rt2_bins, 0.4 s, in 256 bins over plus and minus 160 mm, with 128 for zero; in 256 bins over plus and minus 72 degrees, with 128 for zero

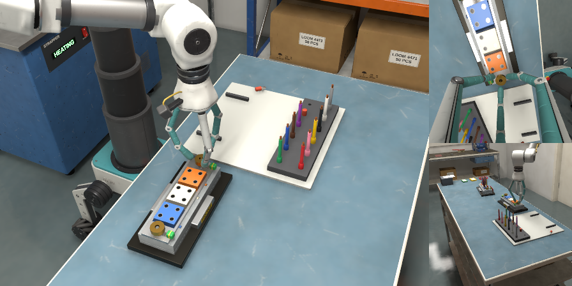R 486 -336 78, 0 0 -100, -73 68 0, 31, tips 0 -21 199, 19 11 200, -19 11 200. Base. Camera 868 -935 754, -37 64 -67, 89 46 -5

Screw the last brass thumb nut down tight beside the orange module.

0 128 128 125 128 128 132 210 128 128 128 128 128 128 128 128 128 128 128 128
